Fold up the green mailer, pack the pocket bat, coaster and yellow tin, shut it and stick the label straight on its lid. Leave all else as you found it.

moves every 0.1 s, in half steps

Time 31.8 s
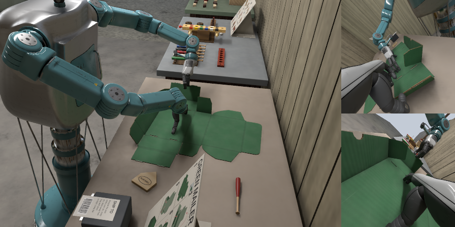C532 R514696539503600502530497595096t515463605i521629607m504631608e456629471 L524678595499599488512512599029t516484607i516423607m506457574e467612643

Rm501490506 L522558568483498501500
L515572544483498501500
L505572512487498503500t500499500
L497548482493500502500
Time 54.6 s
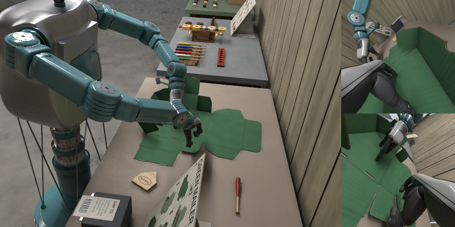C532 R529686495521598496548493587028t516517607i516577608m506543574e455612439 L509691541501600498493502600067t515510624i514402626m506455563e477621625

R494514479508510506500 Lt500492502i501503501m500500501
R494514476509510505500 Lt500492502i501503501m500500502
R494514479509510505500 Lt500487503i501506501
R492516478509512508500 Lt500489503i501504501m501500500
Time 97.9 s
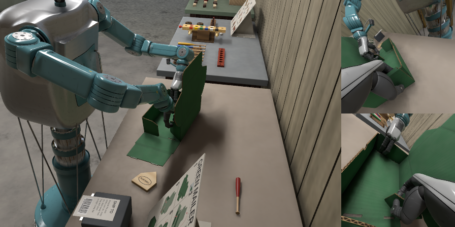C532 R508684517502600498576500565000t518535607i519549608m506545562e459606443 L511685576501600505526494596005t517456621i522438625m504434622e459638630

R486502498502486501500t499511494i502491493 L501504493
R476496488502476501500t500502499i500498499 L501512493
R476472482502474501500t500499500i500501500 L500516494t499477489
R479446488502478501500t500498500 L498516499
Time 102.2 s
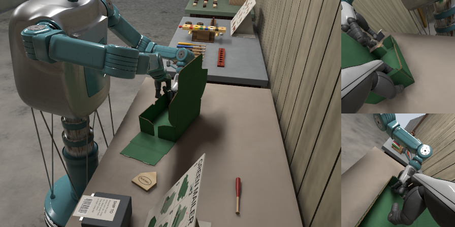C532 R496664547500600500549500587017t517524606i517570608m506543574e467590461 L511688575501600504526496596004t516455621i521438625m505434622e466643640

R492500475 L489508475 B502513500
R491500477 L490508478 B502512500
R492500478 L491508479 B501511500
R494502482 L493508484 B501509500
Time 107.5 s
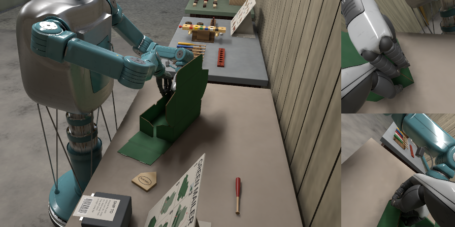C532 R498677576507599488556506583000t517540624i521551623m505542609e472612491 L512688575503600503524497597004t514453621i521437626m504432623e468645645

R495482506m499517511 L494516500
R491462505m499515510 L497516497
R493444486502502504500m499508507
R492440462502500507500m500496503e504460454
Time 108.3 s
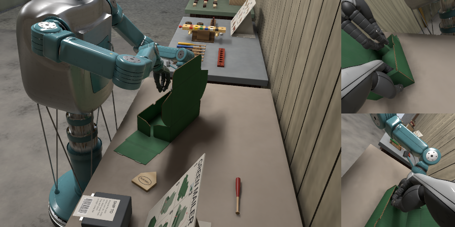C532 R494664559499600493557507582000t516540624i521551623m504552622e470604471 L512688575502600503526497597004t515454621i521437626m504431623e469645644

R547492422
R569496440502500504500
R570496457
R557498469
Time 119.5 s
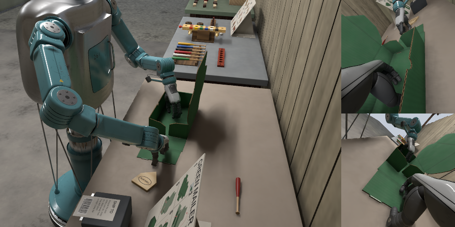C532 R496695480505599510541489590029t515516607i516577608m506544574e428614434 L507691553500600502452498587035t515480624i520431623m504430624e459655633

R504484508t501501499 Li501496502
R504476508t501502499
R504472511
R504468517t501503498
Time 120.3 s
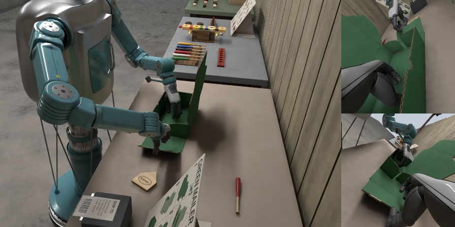C532 R497683484505599510541488590029t516516607i516577608m506544574e428608432 L507691553500600502452498587035t515481624i520432624m504430624e459655633

R511474546e519484503 L489536509
R512478552e520490507
R509490542e518496507 L491536508
R505500525t500501499
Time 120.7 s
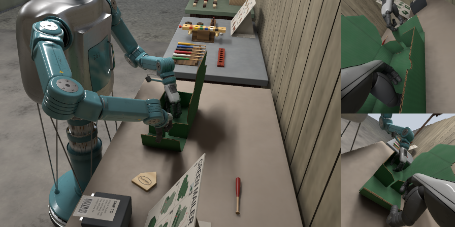C532 R499677492505599510541488590026t517519606i516577608m506544574e432605432 L507691553500600502452498588035t515480624i520431624m504429624e459655633

hold
Rt500499500
hold
R501504496t500497501
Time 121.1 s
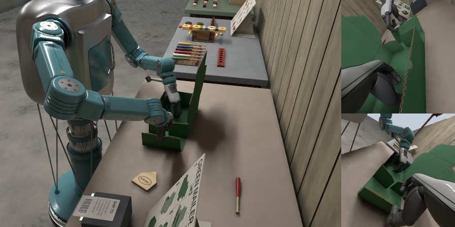C532 R499677493505599511541488590026t516519606i516577608m506544574e432605433 L507691553500600502452498588035t515480624i520431624m504429624e459655633

R492506470503500500500 L491536508
R482514441504500498500
R478540430509502495500t500498500
R485566437516502493500t500499500
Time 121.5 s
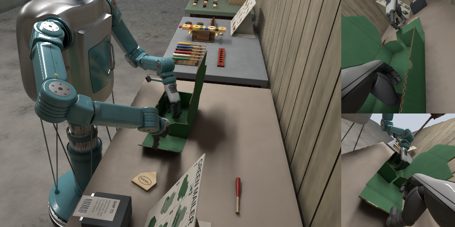C532 R496681483507599514541484590028t516517607i516577608m506544574e425608431 L507691553500600502452498588035t515480624i520431624m504429624e459655633

R494574466515500494500
R503562500509500495500
R510534532e517520514
R516500550504500498500
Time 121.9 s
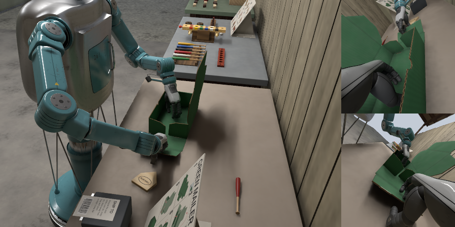C532 R495693482510597522541476588029t516516607i516577608m506544574e425616433 L507691553500600502452498588035t515480624i520431624m504429624e459655633

R517458551508500496500
R514428546512500495500
R513414547514500493500t500501500
R516416555514500493500e506472492
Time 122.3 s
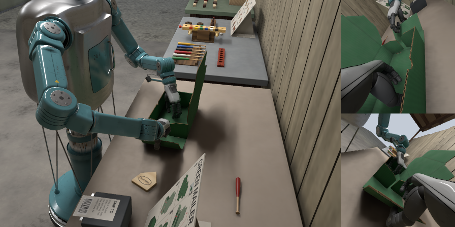C532 R498680493514595529540468586029t516516607i516577608m506544574e425613432 L507691553500600502452498588035t515480624i520431624m504429624e459655633

R518424565515500494500
R522432573516500493500
R523446582516500493500
R525460586516500493500
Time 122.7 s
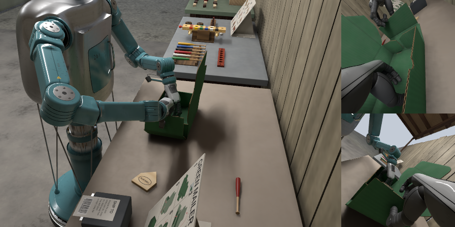C532 R502665508519590539538457582029t516516607i516577608m506544575e429611433 L507691553500600502452498588035t515480624i520431624m504429624e459655633

R524476580516498493500t500501499
R516488558515498494500t500501499
R500490497504496498500e497498497
R485494437495496503500e471476476
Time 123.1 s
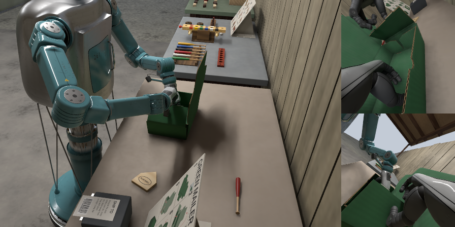C532 R505661518521586547535449579028t516517606i516577608m506544574e433614436 L507691553500600502452498588035t515480624i520431624m504429624e459655633

R479502404492496504500e452476470
R479512401495498503500e448490475
R478518411e453496481
R481520424e462496486
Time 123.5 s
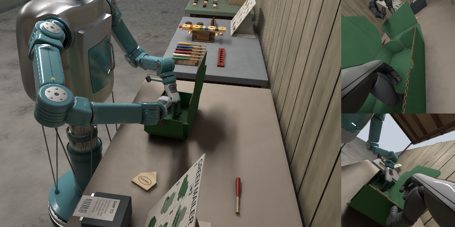C532 R499662499519588543534453581028t516517606i516577608m506544574e423611431 L507691553500600502452498588035t515480624i520431624m504429624e459655633

R478514432499504502500
R473508438499510502500
R464504434499512502500
R460504427496514502500
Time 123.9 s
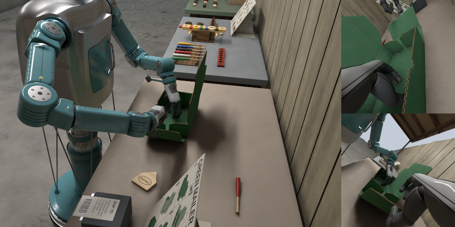C532 R493664485521589542539453579028t516517606i516577608m506544574e413608427 L507691553500600502452498588035t515480624i520431624m504429624e459654633

R455508423496516502500
R457516427499516502500
R464542449502516501500
R475566477503514500500
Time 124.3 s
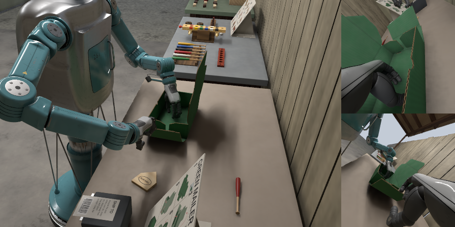C532 R484668471525589538548455575028t516517606i516577608m506544574e402603425 L507691553500600502452498588035t515480624i520431624m504429624e459654633

R486570498501510498500
R495558506501506498500
R498538506
R499522504500502500500
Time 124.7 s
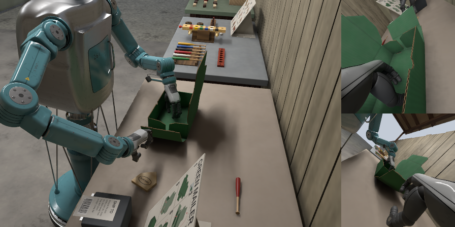C532 R482679471528588538552453572028t516517606i516577608m506544574e401608427 L507691553500600502452498588035t515480624i520431624m504429624e459654633

R502510501500502500500
R502504501
hold
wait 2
Rt500499502i500501502m500500501
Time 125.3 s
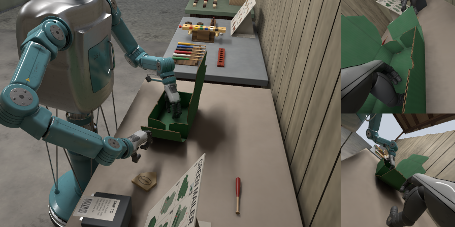C532 R482681472528588538552453571028t516517606i516577608m506544574e401609427 L507691553500600502452498588035t515480624i520431624m504429624e459654633

Rt501495508i500507510m499501511
Rt503486515i502518516m499510531
Rt499477515i503523514m498538547
Rt498477509i504518507m499559539
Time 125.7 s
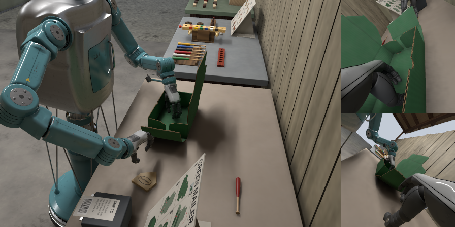C532 R482681471528588538552453571065t517500623i518599624m505562615e401609427 L507691553500600502452498588035t515480624i520431624m504429624e459654633

Rt498484503m499546521
Rt499492500i503505500m500528503
Rm500513499
hold
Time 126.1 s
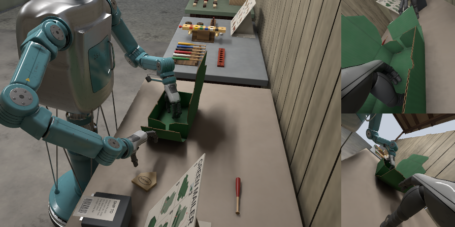C532 R482681471528588538552453571096t515489623i521605624m504603625e401609427 L507691553500600502452498588035t515480624i520431624m504429624e459654633

Rm500505500
R506498508t500508501i500496501m500494500e496508502
R514486533t500509501i500495501m500494500e497512503
R522472558500496500500t500508501e505514504
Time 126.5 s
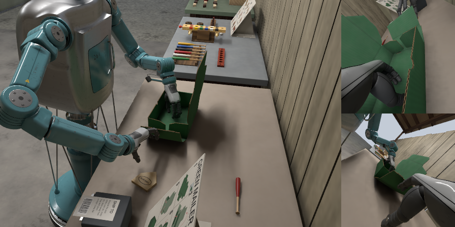C532 R483678476528588538552453571088t516496624i521597627m504600625e401610427 L507691553500600502452498588035t515480624i520431624m504429624e459655633

R526458569500490500500t500506500i500500499m500494500
R529454571502486501500t500505500i500503498
R534458575502482501500t499505500i500504498m500494500
R536466582500480500500t499506500i500509497m500495500
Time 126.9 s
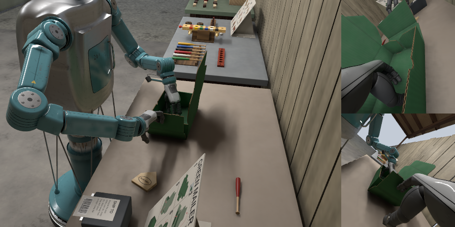C532 R489669492523588541544453577078t515501624i521595627m504594625e407612428 L507691553500600502452498588035t515480624i520431624m504429624e459655633

R537476583500478500500t500506500m500495500
R537486583500476500500t500505500m500495500
R536496582500478500500t500505500m500495500e576524530
R531506575500480500500t500505500m500495500e570520532
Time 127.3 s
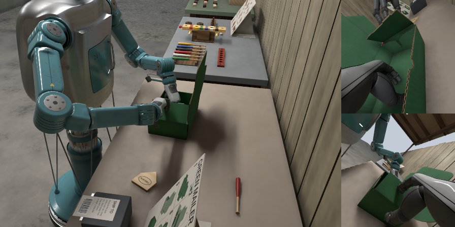C532 R496667509517588544531453583071t515508624i521599626m504588625e422617433 L507691553500600502452498588035t515480624i520431624m504429624e459655633

R524514562499488502500m500495500
R519518549496494502500t500504500m500495500
R513520537493498502500t500504500m500495500
R509524526492500504500t500504500m500495500
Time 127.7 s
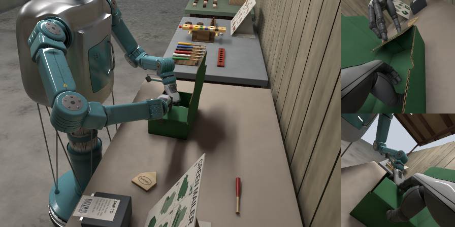C532 R499670518513590541527456586063t515512624i521599626m504581625e432620438 L507691553500600502452498588035t515480624i520431624m504429624e459655633

R507528519492500504500t500503500m500496501
R507532516490500502500t500503500m500496501
R505536512490500502500t500498500m500496501
R505542509492500504500m500495500
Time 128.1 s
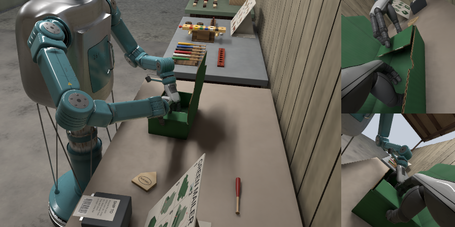C532 R500675520512593535528463589062t515511624i521600626m505576625e435620440 L507691553500600502452498588035t515480624i520431624m504429624e459654633

R504544508492500504500m499495500
R503532503492500504500t501508500i501500500m499500500
R505524497491500505500t501510500
R509518492488500505500m500502500
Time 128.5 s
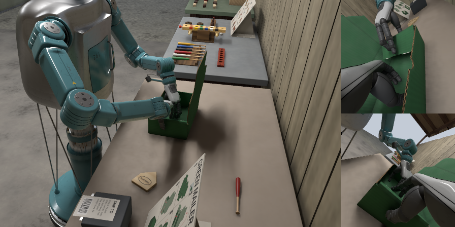C532 R500679520509596528529471591058t516514624i521597627m504576625e438620442 L507691553500600502452498588035t515480624i520431624m504429624e459655633

R508518496488500505500t500506500m500499499e522484505
R507516498488500505500t498503500i499502499
R504516498488500505500m500497499
R503514497486500504500t498505500i499500500m500497500
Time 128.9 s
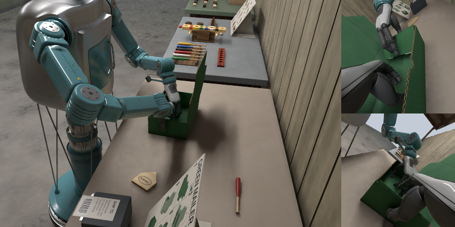C532 R501682519506598519530481593053t516516624i521595627m504574624e443616443 L507691553500600502452498588035t515480624i520431624m504429624e459655633

R501512496486500504500i500501500
R501512496486500504500m500498501
R501512496488500505500t499503500i501500500m500498501
R501510496488500505500i500499500m500497501
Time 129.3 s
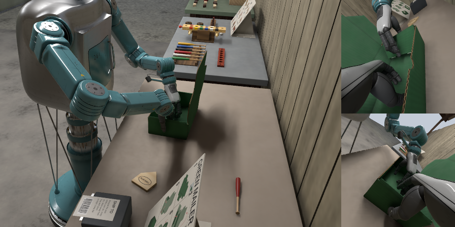C532 R501683518503600509531490595048t515520624i521596627m504571625e446613444 L507691553500600502452498588035t515480624i520431624m504429624e459655633

R501510496485500506500t501503500m500498500
R501508496486500504500t501502500i500499499
R501506496492500504500t501502500i500499499m500499500
R500506494495500503500i500499499
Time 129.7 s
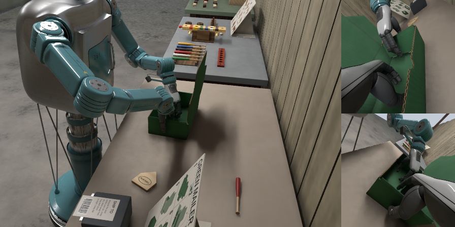C532 R500684517501600501531498595044t515523624i521594626m504570624e448611445 L507691553500600502452498588035t515480624i520431624m504429624e459655633

Rt500502500i500499500m500498501
Rt500502500i500499500
R503502500t500502500i500498500m500497500 L503502500500500500500
Rt500502500
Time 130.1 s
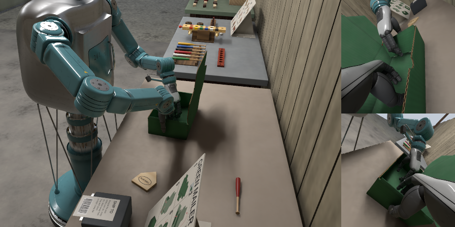C532 R500684517500600500531500595041t516524624i521592626m504568625e449611445 L507690553500600501452499588037t515480624i521428625m504427625e459655634

Rt500502500i500498500m500497500
Rt500504499i500498500
Rt500505499i500497500m500497500
Rt500507499i500497500m500496500 L497506500t500501500i500498500m500499500
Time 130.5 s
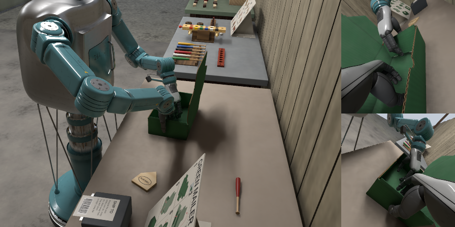C532 R500684517500600500531500595038t516525624i521589626m504567625e449611445 L507690553500600501452499588038t515480624i521428625m504427625e459655634

R497504497t500507498i500497500m500496499 L493520505505500504500i500497500
R495506493t500509498i500496500m500495499 L488538508509502508500
R497504495t501510498i500496500m500494499 L487540510i500496501
R500500497t501509498i500496500m501493498 L487540510
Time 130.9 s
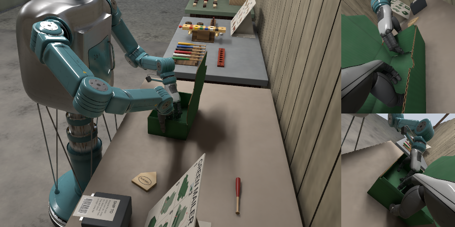C532 R500684516500600501530499595033t515528623i521585626m504567626e448611445 L507691553500600501452499588038t515480624i521428624m504426624e459655633

Rt501509498i500496500m501491498 Lt500501501i500496502
Rt501511498i500495500m501490497 L488540511510500506500i500495502m501499502
Rt501512497i500495499m500489497 Lm501498502
Rt501514496i500495499m500488496
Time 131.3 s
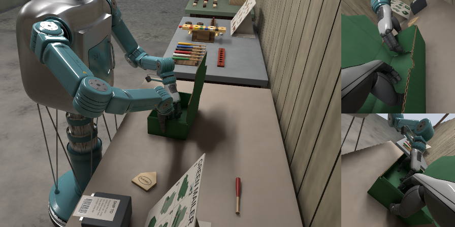C532 R499684516500600501531499595028t515529624i521579626m504566626e448611445 L507690553500600502452498588038t515480624i521428624m504426625e459655633

Rt501516496i500494499m500486496 Li501494502
Rt502518495i500495499m501485495
Rt502519494i500495499 Lt501502500i501493502m500498502
Rt502521493i500495499m501484494
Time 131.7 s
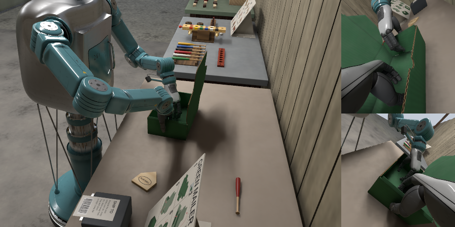C532 R499684516500600500530500595023t516531624i521573625m505564626e448611445 L507690553500600501452499588038t515480624i521428625m504426625e459655633

Rt502521493i500496499m500484494 Li501492502m500497502
Rt502522493i500496500m500483494
Rt502522493i500497500 Li501491502
Rt502523492i500497500 L489542509
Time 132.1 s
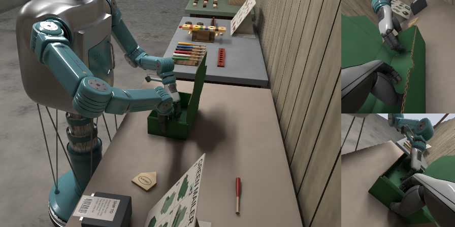C532 R499684515500600500530500595018t515533624i520569624m504563627e448611444 L507690553500600501452499588039t515481624i521428625m504426625e459655634

Rt503523491m501483492 Li501490502
R503498505t503523491
Lm500496502
Li501489502
Rt503526490i500497499m501482491
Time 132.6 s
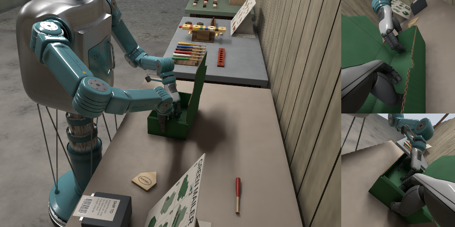C532 R499684515500600500530500595016t515534623i520567624m504562627e448611444 L507690553500600501452499588039t515481624i521428625m504426625e459655634

Rt503527489i500496499 Li501488502
Rt504531488i500493498m501478490 Lt500499500
Rt504531487i500494498m502477489 Li502488502
Rt504531486i500495498 Lm499496501
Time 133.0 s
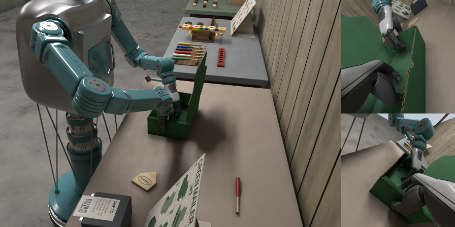C532 R499684515499600500530500595010t514535624i520561622m499560627e448611444 L506690553500600501452500588040t515481624i521427626m504426626e459655634

Rt506532485m506479489 Li502487501
Rt506532485i500498500
Rt506533485i500498500m505478488
Rt505533484i500497499 Li502486501
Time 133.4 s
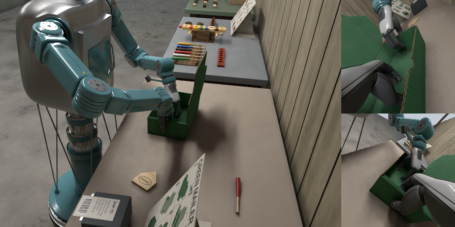C532 R499684514499600500531501595007t515537623i521559622m505559627e448611444 L506690553500600501452499588039t515481624i521427625m504426625e459655634

Ri500496499m501477487
Rt504533483i500496498m501477486
Lm500496502
Li503485502
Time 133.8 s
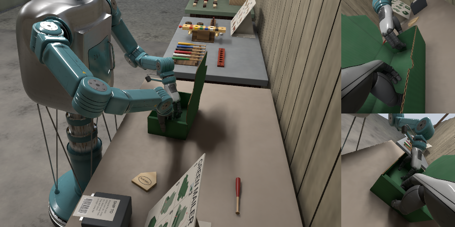C532 R499685514499600499531501595004t516539623i521558621m504558627e448611444 L507690553500600501452499588039t515481624i521427625m504426625e459655634

Rt504531484
Li503484502
R504494508
R503496503m500477485
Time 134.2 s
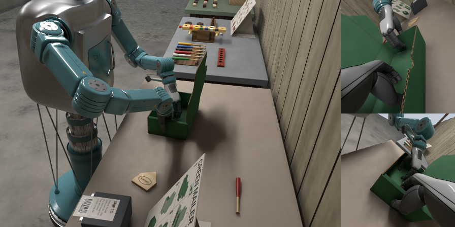C532 R499685514499600499531501595004t516539623i521558621m505558627e447611444 L507690553500600501452499587039t515481624i521427625m504426625e459655634

R503498500t504530485 Li503483502
R504502501t504529485
R503508503t504528486m500475484
R503512503 Li503483501
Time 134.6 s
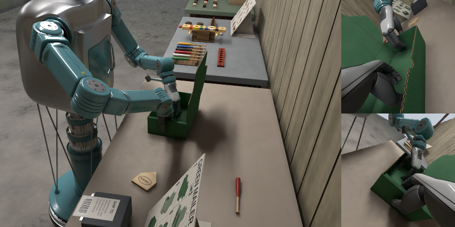C532 R499685514500600500530500595003t516541622i521559621m505559627e447611444 L507690553500600501452499587040t515481624i521427626m504425626e459655634

R503518503 Lm500497501
R502522501 Li503483501
R502524501t504532482m500481490 Li503482501
Lm500498501
